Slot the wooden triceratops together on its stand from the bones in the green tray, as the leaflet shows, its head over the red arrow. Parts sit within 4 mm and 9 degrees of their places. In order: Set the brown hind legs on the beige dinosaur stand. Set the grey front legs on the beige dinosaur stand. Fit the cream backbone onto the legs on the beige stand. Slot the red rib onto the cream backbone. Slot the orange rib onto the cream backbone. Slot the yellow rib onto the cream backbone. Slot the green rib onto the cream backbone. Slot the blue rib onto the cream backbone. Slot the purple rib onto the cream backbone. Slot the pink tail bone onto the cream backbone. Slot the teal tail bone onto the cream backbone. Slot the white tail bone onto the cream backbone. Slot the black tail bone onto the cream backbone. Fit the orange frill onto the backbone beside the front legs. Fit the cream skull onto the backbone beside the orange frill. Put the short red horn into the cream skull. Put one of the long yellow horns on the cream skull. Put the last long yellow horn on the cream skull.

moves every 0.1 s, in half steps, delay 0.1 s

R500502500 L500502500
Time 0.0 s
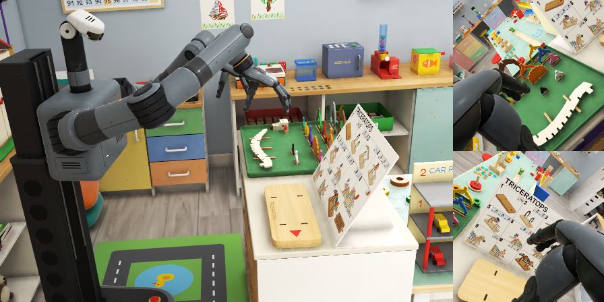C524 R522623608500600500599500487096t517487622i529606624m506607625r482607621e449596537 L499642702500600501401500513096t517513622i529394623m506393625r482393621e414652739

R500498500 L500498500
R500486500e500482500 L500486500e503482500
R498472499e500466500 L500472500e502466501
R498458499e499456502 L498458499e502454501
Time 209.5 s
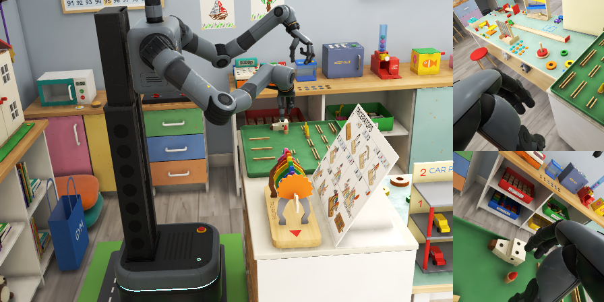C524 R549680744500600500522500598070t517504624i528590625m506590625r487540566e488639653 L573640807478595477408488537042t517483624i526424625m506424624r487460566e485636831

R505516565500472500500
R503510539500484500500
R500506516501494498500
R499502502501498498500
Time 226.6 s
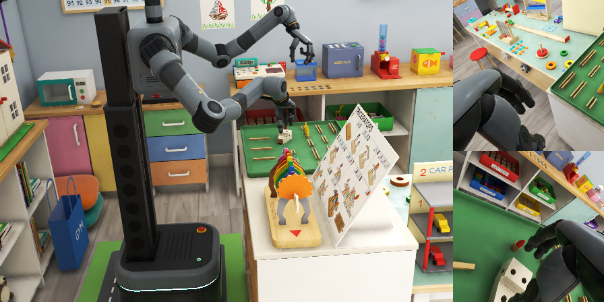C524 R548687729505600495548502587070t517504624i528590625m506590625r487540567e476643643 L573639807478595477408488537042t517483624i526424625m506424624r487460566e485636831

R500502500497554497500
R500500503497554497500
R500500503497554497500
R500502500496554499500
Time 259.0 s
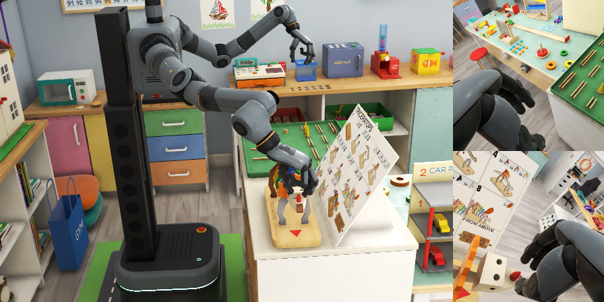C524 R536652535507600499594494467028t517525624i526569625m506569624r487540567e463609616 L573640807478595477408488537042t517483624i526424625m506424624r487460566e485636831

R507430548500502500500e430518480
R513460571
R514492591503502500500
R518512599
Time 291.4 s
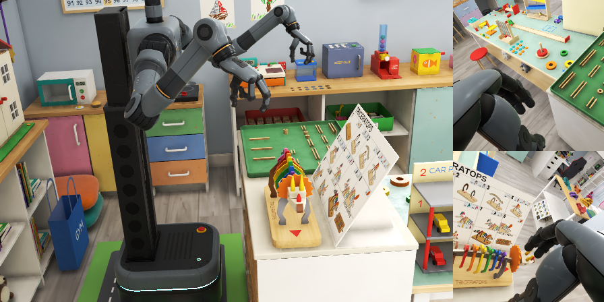C524 R508612579500600501586501449073t517502624i528591625m506592625r487541567e428626615 L573640807478595477408488537042t517483624i526424625m506424624r487460566e485637831

hold
hold
hold
hold
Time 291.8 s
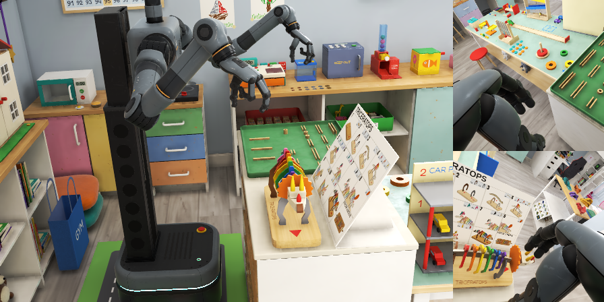C524 R508612579500600501586501449073t517502624i528591625m506592625r487541567e428626615 L573640807478595477408488537042t517483624i526424625m506424624r487460566e485637831

done
